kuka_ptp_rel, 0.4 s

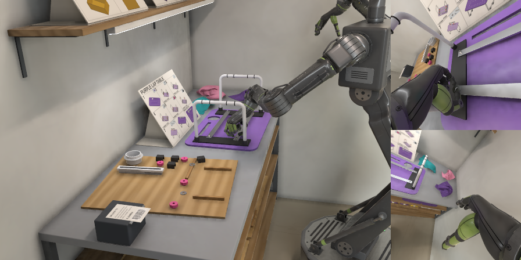R joints 51 79 -7 129 -94 103 -139, 353 -345 411, -1 0 -100, 100 -1 -1, 96, tips 15 -12 123, 21 106 124, 4 106 125, -13 107 122, -28 104 102. L joints 43 42 -66 95 20 -96 95, 482 307 28, -11 9 -99, -63 -78 0, 9, tips 18 -30 107, 18 -63 108, 7 -45 64, -10 -42 57, -22 -41 52. Torso joints 465. Base. Camera -486 1720 742, 61 -71 -36, -77 -64 -5

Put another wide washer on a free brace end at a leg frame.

R: PTP_REL {A1 0.05, A2 -0.06, A3 -0.07, A4 -0.04, A5 -0.06, A6 0.03, A7 -0.02}
L: PTP_REL {A1 -0.14, A2 -0.29, A3 -0.09, A4 -0.28, A5 -0.21, A6 0.11, A7 0.13}
L: GRIP(0.0)
